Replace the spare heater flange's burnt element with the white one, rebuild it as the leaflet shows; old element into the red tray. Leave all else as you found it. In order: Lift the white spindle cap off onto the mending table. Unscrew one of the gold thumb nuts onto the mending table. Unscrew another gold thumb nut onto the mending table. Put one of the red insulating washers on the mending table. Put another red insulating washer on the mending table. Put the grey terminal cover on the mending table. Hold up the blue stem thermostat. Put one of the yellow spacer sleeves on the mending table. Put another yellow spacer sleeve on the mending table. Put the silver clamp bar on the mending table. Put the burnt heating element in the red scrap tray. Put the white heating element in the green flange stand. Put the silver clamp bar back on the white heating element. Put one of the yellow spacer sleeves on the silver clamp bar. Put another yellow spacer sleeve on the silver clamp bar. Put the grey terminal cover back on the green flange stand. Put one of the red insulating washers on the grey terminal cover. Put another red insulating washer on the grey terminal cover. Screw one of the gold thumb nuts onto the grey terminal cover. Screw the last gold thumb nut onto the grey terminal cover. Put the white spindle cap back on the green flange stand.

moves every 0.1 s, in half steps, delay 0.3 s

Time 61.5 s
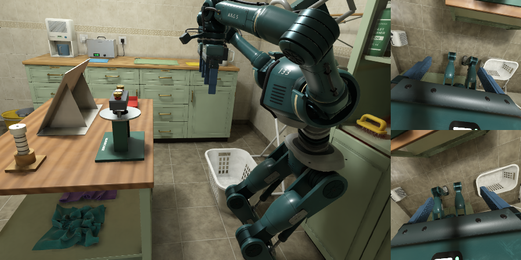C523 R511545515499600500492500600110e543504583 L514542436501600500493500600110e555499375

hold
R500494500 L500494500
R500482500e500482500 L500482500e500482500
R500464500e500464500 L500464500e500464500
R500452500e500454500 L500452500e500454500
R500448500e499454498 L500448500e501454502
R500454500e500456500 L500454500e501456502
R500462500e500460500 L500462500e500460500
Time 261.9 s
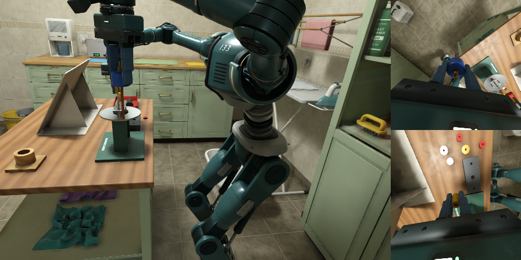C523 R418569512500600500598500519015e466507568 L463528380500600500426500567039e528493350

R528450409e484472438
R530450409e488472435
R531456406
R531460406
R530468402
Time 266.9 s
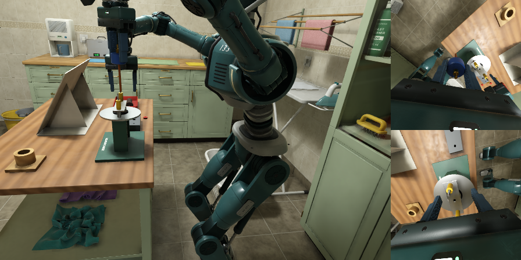C523 R435560482499600500598501520070e462499554 L448524427500600499426501567039e500479380

R497560583 L468526598e457508583
R496564579 L469536594e463516581
R496572573 L474548582
R497576564 L479556566
R497580551500502500500 L485552538
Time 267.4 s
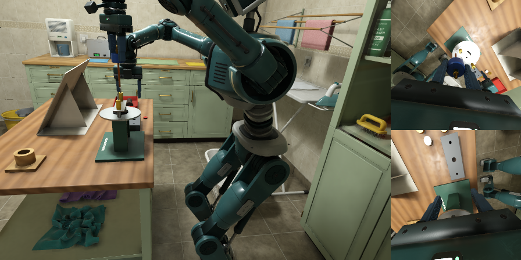C523 R434575505499600500598501520070e468507573 L439529454500600499426501567039e488481402

R499576536 L494538514
R500560521 L499518503
R501538508 L500506500
R499518503
R500506500 L500500500500502500500
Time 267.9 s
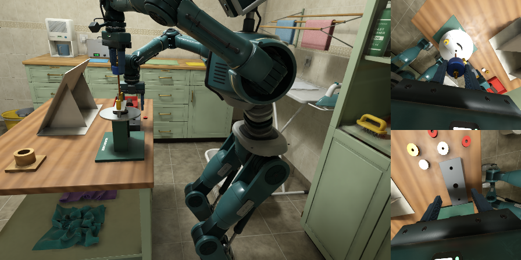C523 R433595519500600500598500519070e471517579 L435541466500600499426500567039e483486410

hold
L502498499
hold
hold
hold
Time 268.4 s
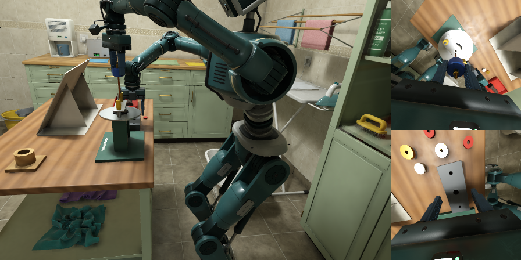C523 R433599520500600500598500519070e471518579 L435541466500600500427500568039e483486410

L500514500
L500530500
L500538500
L500536500e495508497
L500532500e497506499
L500522500
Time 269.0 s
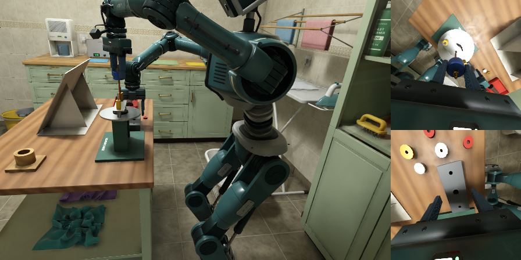C523 R433599520500600500598500519070e471518579 L435546466500600500427500568039e482488409

L500512500
hold
hold
L500512500
L500526500
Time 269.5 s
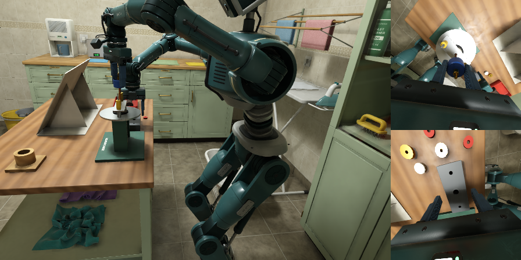C523 R433599520500600500598500519070e471518579 L435551466500600500427500568039e482490409

L500542500
L500550500502500499500
L500554500
L500554500e492518501
L500540500
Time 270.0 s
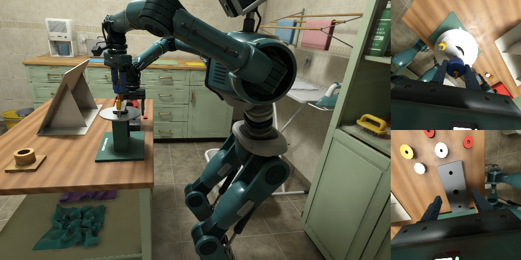C523 R433599520500600500598500519070e471518579 L435560466500600500427500568039e480493408

L500524500500500500513
L500510500
hold
hold
L500500500
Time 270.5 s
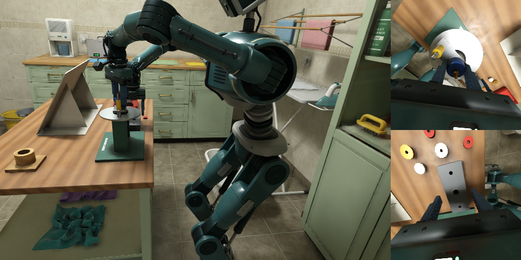C523 R433599520500600500598500519070e471518579 L435569466500600500426500568049e479497408

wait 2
R500508500 L500486500
R500520500 L500468500
R500536500 L500442500
R500546500e490516488 L501422497
R500538500e493508492 L506410486
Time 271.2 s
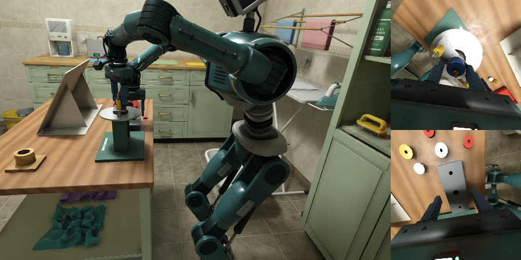C523 R433601520500600500598500519070e471519579 L435566466500600500426500568052e479496408

R500526500500500500460 L510402472
R500512500500500500460 L514406458e530456469
R500504500500500500460 L516412446e534456462
R500500500500500500460 L522422436e535464453
R502500499500500500490 L523426428
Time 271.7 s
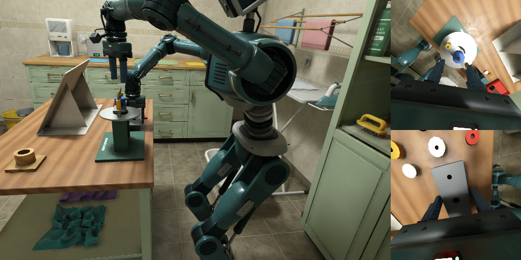C523 R433609520500600500598500519059e469521577 L437542461500600500426499568052e485485403

R500500500500500500490 L524432423
R500500500500500500490 L526436418
R500500500 L528444416
L527450414e546486447
L528456409
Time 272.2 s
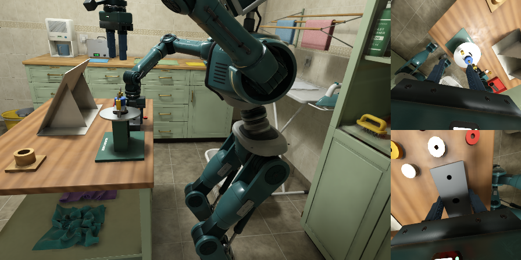C523 R433609520500600500598500519056e469521577 L443522441500600501427499568052e496478388

L531460406
L530470404
L532480402e547510445
L531490400e550514446
L531504400498498501500e549522444
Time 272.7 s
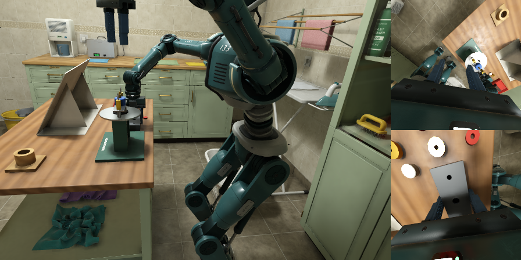C523 R433609520500600500598500519056e469521577 L451511416500600501427499568052e508478373

L530524404e547534443
L528542411e546542446
L522564424e541548451
L517580440e535550457
L511588461e525546467
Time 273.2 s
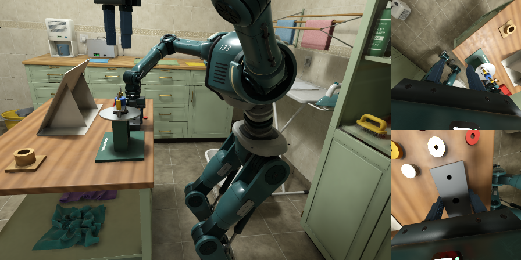C523 R433609520500600500598500519056e469521577 L460514390499600500426499567052e522485357

L506584479
L503566491
L501544496
L499522498
hold
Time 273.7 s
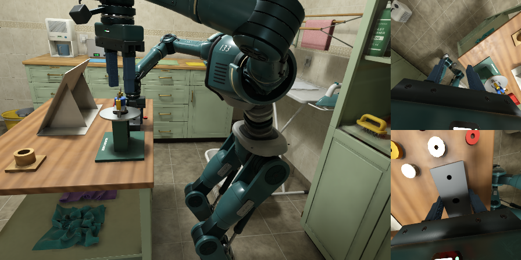C523 R433609520500600500598500519056e469521577 L463536381500600500426500567052e529497349

hold
hold
R500482500
R500462500
R499438498
R501420496
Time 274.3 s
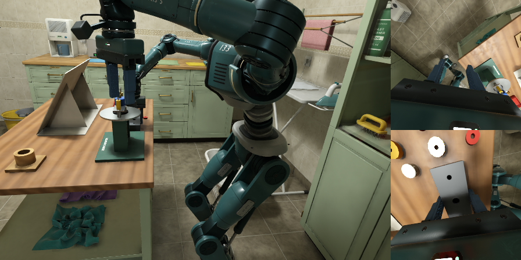C523 R433609520500600500598500519056e469521577 L463538380500600500426500567052e529498348

R499404492
R499396490
R500396485e508456499
R500398481e503454491
R498398473e499456484
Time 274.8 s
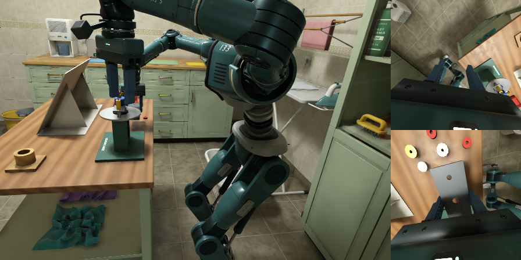C523 R433589519499600500598501519056e473513580 L463538380500600500426500567052e529498348

R498402467e495460477
R499404456e490458468
R500408448e487456458
R500420435
R498432421
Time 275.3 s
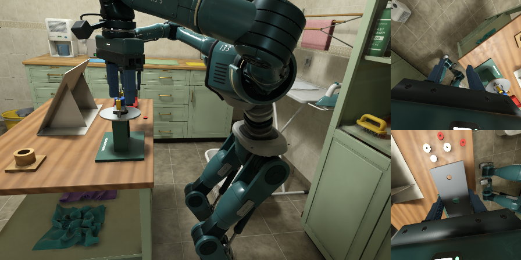C523 R433561512500600500598500519056e472501575 L463538380500600500426500567052e529498348

R499454410
R500474401
R500498401e475486416
R498514408e479494421
R500520435
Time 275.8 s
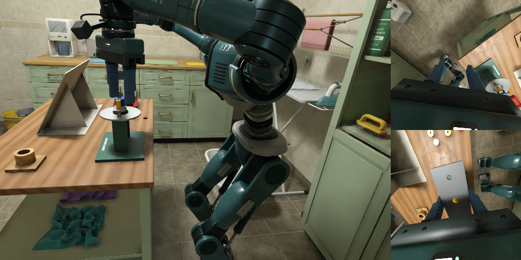C523 R433543491500600500598500519056e465492556 L463538380500600500426500567052e529498348

R499520465
R500512485
hold
hold
R500500500500498500500
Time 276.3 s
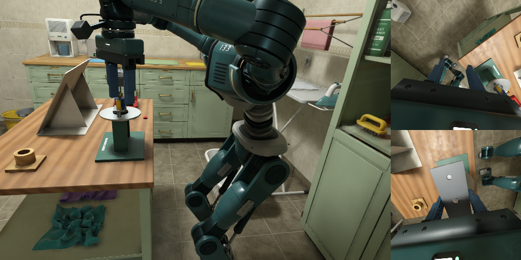C523 R433547473500600500598500519056e462492543 L463538380500600500426500567052e529498348

hold
hold
hold
R503506491
R503514478
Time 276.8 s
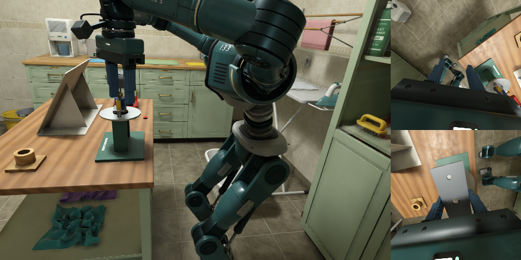C523 R433547473500600500598500520056e462493543 L463538380500600500426500567052e529498348

R505522471500502500500
R506528473
R503538484
R500546494
R500540500
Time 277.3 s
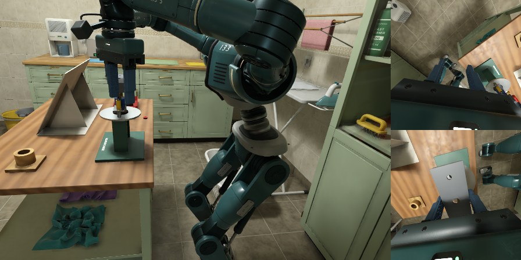C523 R434551468500600500598500519056e460494538 L463538380500600500426500567052e529498348

R500526500
R500512500
hold
hold
hold
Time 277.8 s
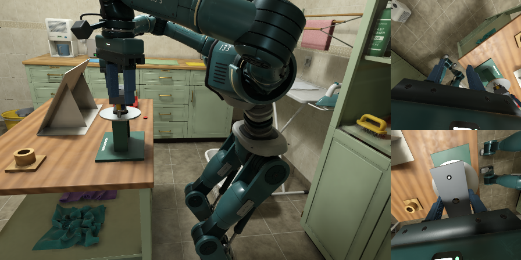C523 R434560467500600500598500519056e459498538 L463538380500600500426500567052e529498348

R502510499
R502522499
R501524502
R501520502500500500514
R500512500
hold
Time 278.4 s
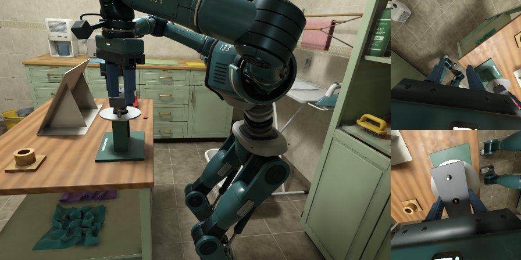C523 R434563467500600500598500519056e458500538 L463538380500600500426500567052e529498348

hold
hold
hold
R500486500
R500470500500500500465
R500450506
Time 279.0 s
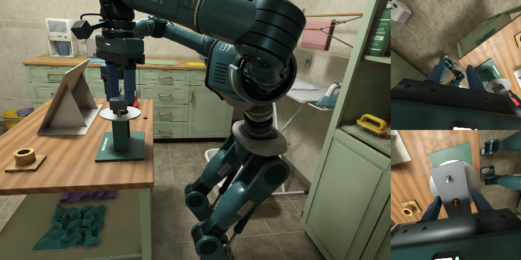C523 R434565467500600500598500519070e458500538 L463538380500600500426500567052e529498348

R500438515e514466512
R503442535
R504460560
R507482582
R508502596
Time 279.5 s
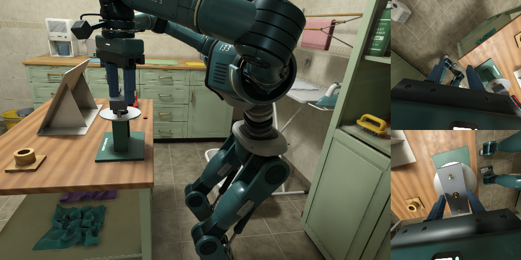C523 R435552471500600500598500519042e461494541 L463538380500600500426500567052e529498348

R509518600
R509528600
R507536594e534522579
R507542594e537526576
R508546592e540530571
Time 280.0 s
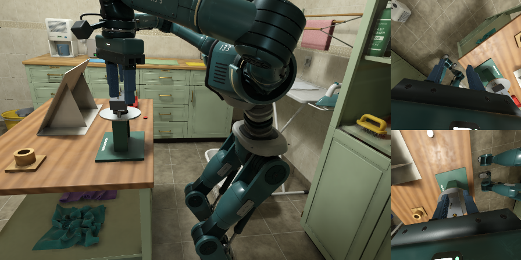C523 R437553496500600499598501519035e467497565 L463538380500600500426500567052e529498348

R508552592
R509554587
R508558584
R507564580
R506570578
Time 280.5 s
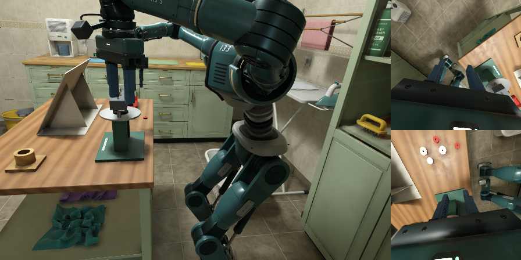C523 R438566521500600500598500519035e479506584 L463538380500600500426500567052e529498348

R507574573
R507578567
R504580553e523524518
R504578539e511516509
R503562522
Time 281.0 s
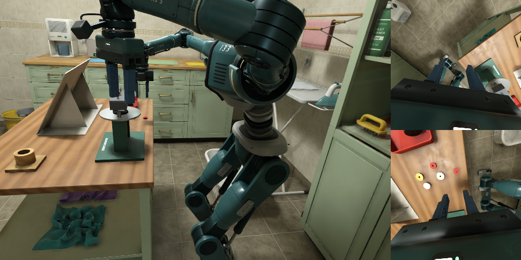C523 R440586541500600500598500519035e490517596 L463538380500600500426500567052e529498348

R501542510
R499518503
hold
hold
hold
